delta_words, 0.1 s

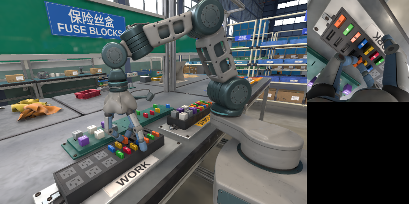R -111 251 446, 0 100 0, -68 0 -73, 7, tips 0 -14 156, 97 0 156, 0 12 154, -98 0 156. Base. Camera 326, -1 29 96, 100 4 0

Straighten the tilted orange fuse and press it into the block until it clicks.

R left 1 down 1 near 1 close 1t500501500i506500498m500499500r494500497 B500500500
